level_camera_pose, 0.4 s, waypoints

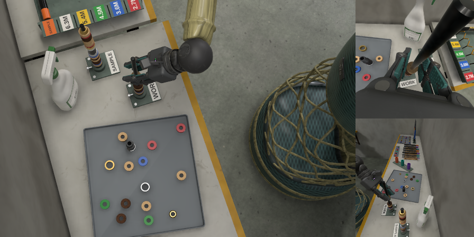R -95 1176 422, -71 70 5, 8 0 100, 28. Camera 1371, 2 97 24, 100 -2 0
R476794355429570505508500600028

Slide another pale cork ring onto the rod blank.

R476809355429571505508500600000
